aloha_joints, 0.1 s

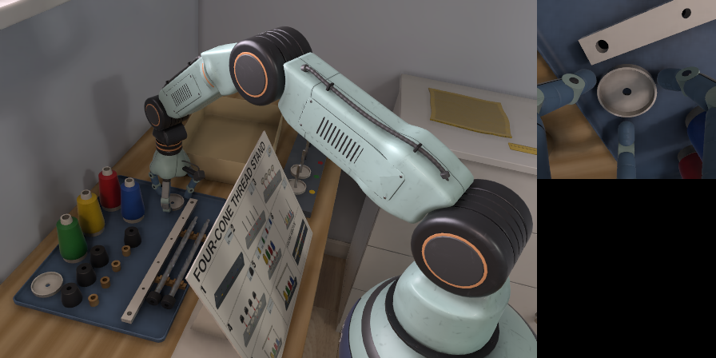R joints 27 63 65 3 48 -70, 551 -299 24, -1 0 -100, 76 66 -1, 63, tips 0 -39 146, 35 20 146, -34 20 146. Torso joints 305. Base. Camera 185 462 751, 13 -78 -61, -96 -24 10
[0.478, 1.091, 1.133, 0.054, 0.836, -1.227, 0.45, 0.000, -0.039, 0.146, 0.035, 0.020, 0.146, -0.034, 0.020, 0.146, 0.305, 0.000, 0.000, 0.000]

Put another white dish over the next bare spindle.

[0.478, 1.103, 1.128, 0.054, 0.828, -1.227, 0.44, 0.000, -0.039, 0.146, 0.035, 0.020, 0.146, -0.034, 0.020, 0.147, 0.305, 0.000, 0.000, 0.000]
